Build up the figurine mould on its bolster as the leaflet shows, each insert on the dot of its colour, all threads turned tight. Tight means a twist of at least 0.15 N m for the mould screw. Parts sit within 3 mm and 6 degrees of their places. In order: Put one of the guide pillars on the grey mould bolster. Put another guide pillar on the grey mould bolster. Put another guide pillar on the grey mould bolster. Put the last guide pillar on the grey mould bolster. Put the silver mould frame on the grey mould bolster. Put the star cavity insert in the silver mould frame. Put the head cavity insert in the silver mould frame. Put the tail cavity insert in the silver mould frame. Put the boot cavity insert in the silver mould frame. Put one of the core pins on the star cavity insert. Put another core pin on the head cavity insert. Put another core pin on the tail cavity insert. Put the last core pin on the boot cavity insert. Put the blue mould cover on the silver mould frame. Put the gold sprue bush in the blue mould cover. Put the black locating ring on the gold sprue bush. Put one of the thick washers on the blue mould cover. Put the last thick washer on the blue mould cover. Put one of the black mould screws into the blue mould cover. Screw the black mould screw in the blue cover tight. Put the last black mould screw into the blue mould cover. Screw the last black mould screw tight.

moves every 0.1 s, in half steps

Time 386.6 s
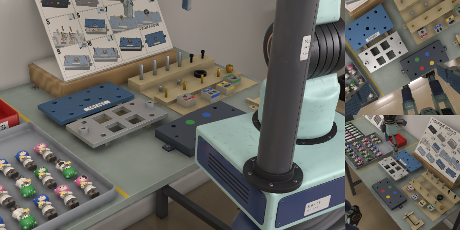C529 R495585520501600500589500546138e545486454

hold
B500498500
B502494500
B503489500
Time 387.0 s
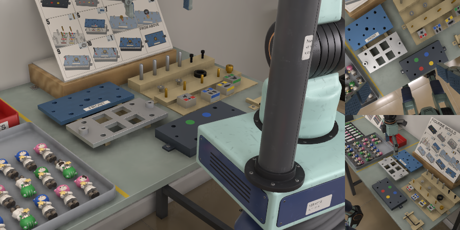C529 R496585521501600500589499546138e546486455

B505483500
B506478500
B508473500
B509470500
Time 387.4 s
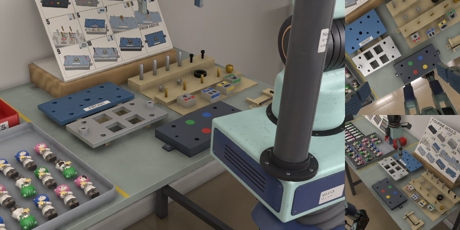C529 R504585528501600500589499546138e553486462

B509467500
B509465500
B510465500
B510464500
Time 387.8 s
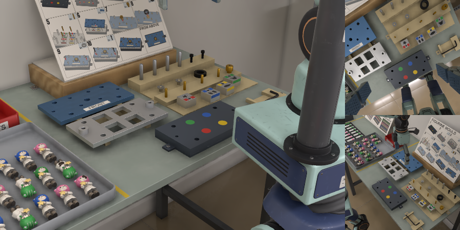C529 R514585537501600500589500546138e564486472

B510466500
B509468500
B508470500
B507474500
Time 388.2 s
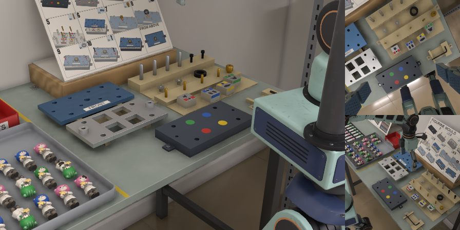C529 R525585548501600500589500546138e575486482

B506478500
B505483500
B503488501
B502494501
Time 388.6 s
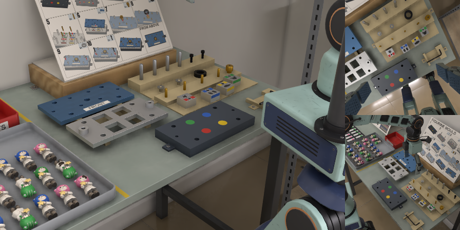C529 R531585553500600500589500546138e581486488

hold
hold
hold
hold
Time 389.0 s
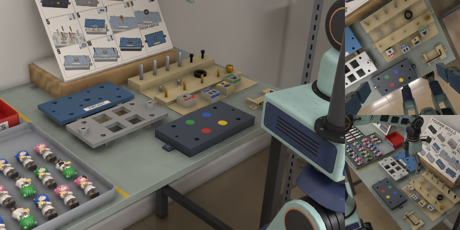C529 R531585553501600500589500546138e581486488

R485514509500498500460
R468528519500496500460
R447546530500492500460
R435556537500490500460
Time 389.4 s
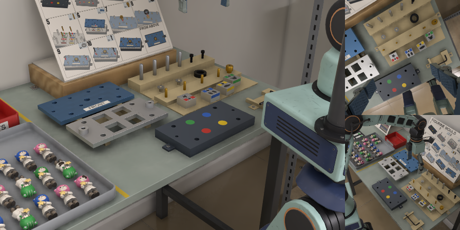C529 R522593558501600499587500550113e576489495

R428564540500488500460
R426564542502488502460
R426564542502488502460
R426564542502490502460
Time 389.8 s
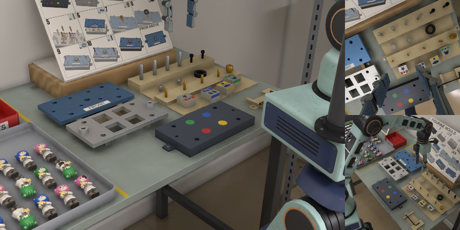C529 R506607567501600499582500557055e564499510

R426566542502490502469
R426564544502488502500
R424564544502488502500
R426564542502488502500
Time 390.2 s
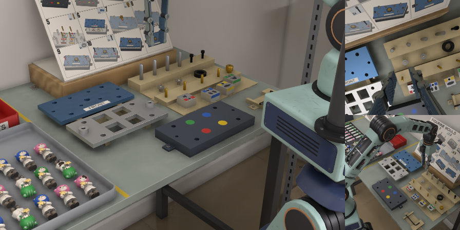C529 R492619575501600499578500563032e551514522

R437560537504490502500
R451552530504492502500
R470540518
R487530509
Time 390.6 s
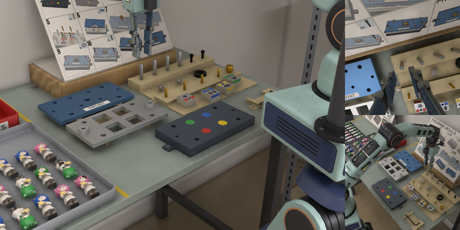C529 R481632581500600499574500568032e543529528

R496516504
hold
hold
hold
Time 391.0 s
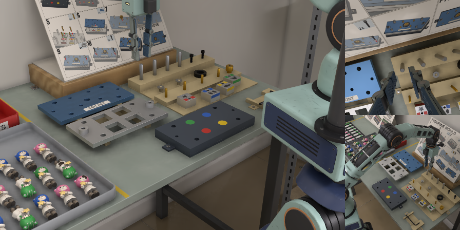C529 R481633581500600500574500568032e542530528

R500512500
R500524500500498500500
R500534500
R500536500
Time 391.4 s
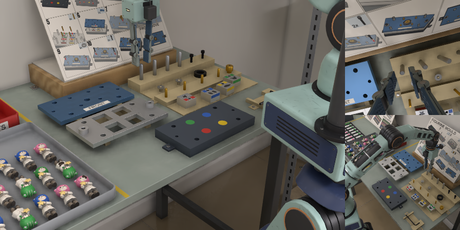C529 R481638581500600500573500568032e542532529

R500534502
R500532500
R500524500
R500514500
